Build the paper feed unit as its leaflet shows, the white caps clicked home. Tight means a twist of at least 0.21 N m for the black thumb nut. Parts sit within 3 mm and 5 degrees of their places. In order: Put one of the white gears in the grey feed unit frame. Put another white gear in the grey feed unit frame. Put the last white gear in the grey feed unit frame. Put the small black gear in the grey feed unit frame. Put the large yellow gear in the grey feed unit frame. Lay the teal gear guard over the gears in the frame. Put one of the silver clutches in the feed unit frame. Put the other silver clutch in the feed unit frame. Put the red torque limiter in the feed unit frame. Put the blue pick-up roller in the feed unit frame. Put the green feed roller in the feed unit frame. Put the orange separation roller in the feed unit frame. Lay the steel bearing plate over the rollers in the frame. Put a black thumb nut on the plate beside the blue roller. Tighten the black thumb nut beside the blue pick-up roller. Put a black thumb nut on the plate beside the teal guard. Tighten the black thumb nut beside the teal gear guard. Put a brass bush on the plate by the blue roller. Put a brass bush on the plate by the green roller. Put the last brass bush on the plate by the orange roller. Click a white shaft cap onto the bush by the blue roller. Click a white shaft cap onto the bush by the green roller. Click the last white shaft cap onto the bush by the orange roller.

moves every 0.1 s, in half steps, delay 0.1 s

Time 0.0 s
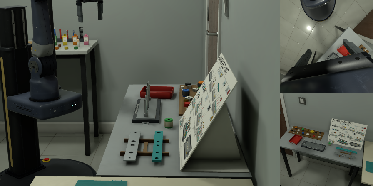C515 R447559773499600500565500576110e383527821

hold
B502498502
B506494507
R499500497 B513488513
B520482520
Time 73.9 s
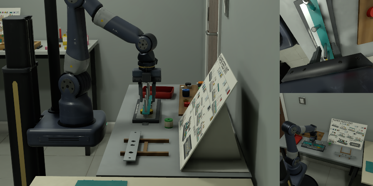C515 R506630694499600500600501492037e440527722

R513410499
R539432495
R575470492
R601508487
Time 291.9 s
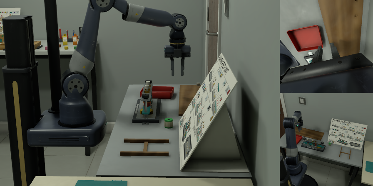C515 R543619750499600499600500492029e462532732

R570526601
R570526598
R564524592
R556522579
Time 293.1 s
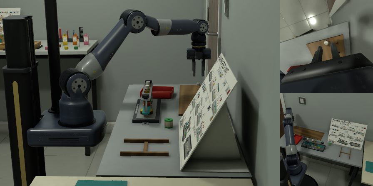C515 R570629789499600500600501492029e494558754

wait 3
R497496498
hold
hold
R498500496
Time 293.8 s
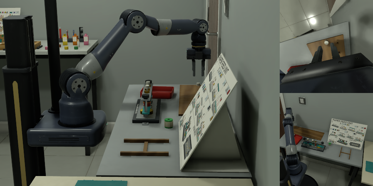C515 R570629789499600500600501492029e494557754

R498512496
R498526499
R498538499
R498538499
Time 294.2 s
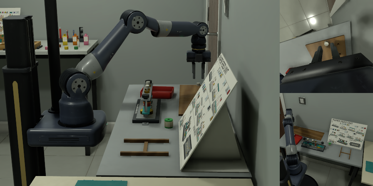C515 R570633789499600500600501492029e494558754

R498530499
R498518499
R497510498
hold
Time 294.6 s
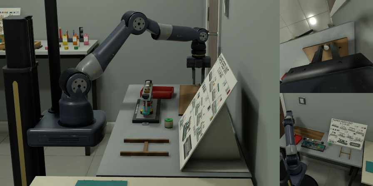C515 R569639789499600500600501492029e495559755

hold
hold
R499496497500500500471
hold
R498498499
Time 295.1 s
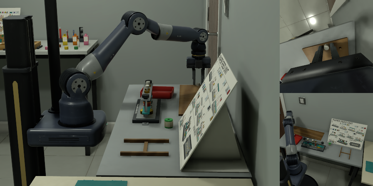C515 R570640789499600500600501492022e495559755

hold
hold
hold
R498490499
R498474499
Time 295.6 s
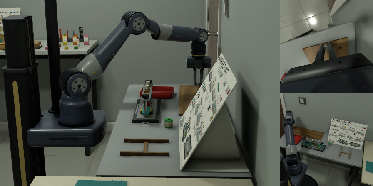C515 R569639789499600499600501492016e495559755

R495450492
R488428482
R472426458
R451444425
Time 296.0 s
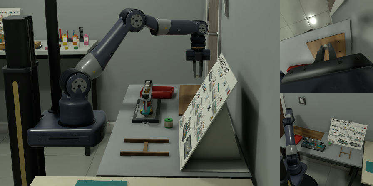C515 R568628786499600500600501492016e493556753

R437464399
R430472392
R428478391
R427478388
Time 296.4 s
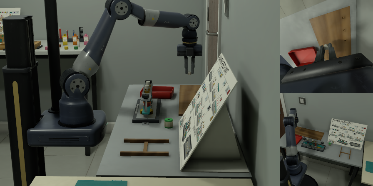C515 R555620765500600500600500492016e479542742

R427480388
R428480386
R429480389
R431478390
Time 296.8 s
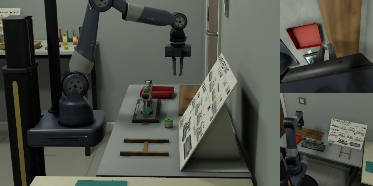C515 R539616741500600501600500492016e462532731

R428478386
R429480389
R429484389
R431488390
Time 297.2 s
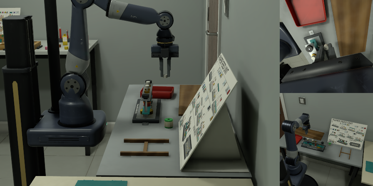C515 R524612717500600501600500492016e446528725

R435492395
R443498408
R453502422
R462502437
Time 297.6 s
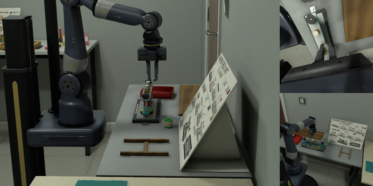C515 R511611697500600501600501492016e436527724

R473504454
R484510470
R491510485
hold
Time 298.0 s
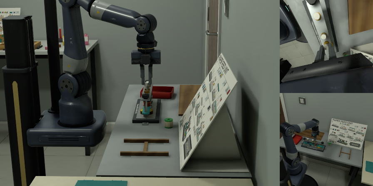C515 R506613688499600501600501492016e435527724

hold
hold
R501500498
hold
R501506498
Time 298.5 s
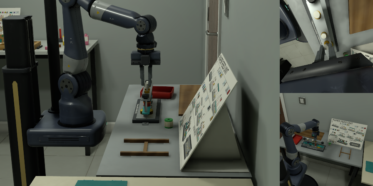C515 R506613688499600500600501492016e435527724

R501510498
R501510498
R501508498
R500506500
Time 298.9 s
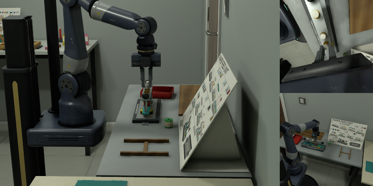C515 R506615687499600500600501492016e436527724

R500506500
hold
hold
hold
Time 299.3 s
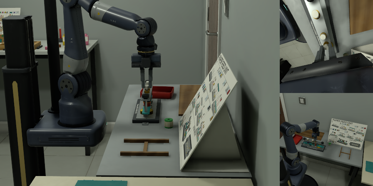C515 R506615688499600501600501492016e436527723

R498502499
hold
hold
hold
R499504497
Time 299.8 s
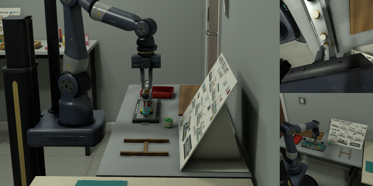C515 R506616688499600501600501492016e436527723

R499508497
R499512497
R498514499
R498514499
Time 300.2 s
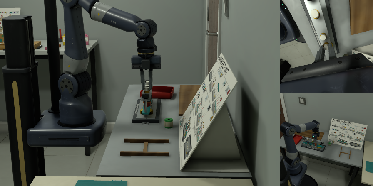C515 R506617688499600501600501492016e436527723

R499510497
hold
hold
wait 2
R499502497
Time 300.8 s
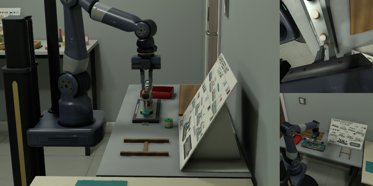C515 R506617688500600501600501492016e436527723

R499496497
hold
hold
R498500499500500500500
hold
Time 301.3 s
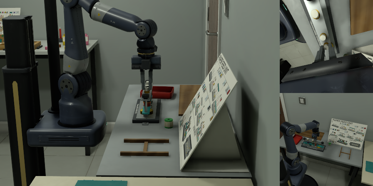C515 R506617688499600501600501492016e436527723

hold
hold
hold
hold
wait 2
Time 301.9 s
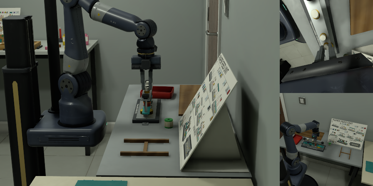C515 R506617688499600501600501492016e436527723

R500500500500500500534
hold
hold
hold
hold
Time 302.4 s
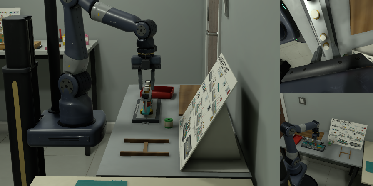C515 R506617688500600501600501492037e436527723

hold
hold
R498488499
R498468499
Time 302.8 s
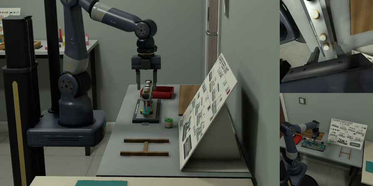C515 R506617688499600501600501492050e436527723

R499444504
R500422514
R503416533
R504422553
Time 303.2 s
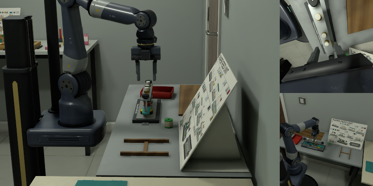C515 R506606689500600501600500492050e433527725

R504438560
R504454555
R503468543500502500500
R503480528
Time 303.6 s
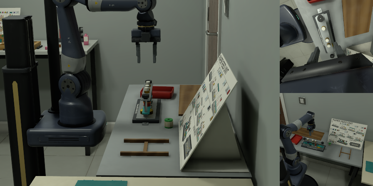C515 R507592701499600500600501492050e427527727

R502490516
R501496506
hold
hold
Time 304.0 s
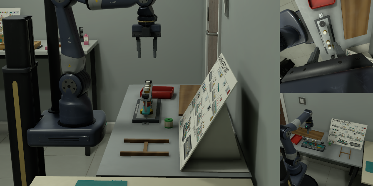C515 R507589705500600500600500491050e426527727

hold
hold
hold
R500502500
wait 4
R501500498
hold
hold
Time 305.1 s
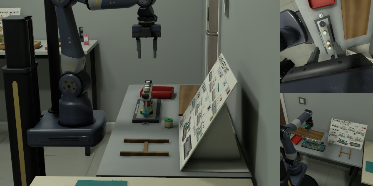C515 R507589705500600500600500492050e426527727

hold
hold
hold
hold
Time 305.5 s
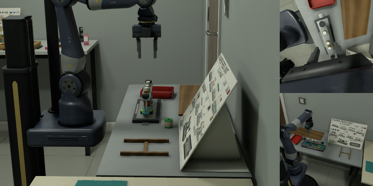C515 R508589705500600500600500492050e426527727

hold
hold
hold
hold
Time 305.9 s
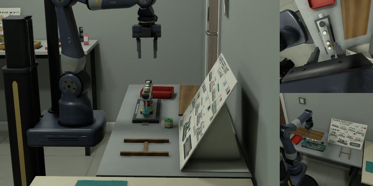C515 R508589705500600500600500492050e426527727

done
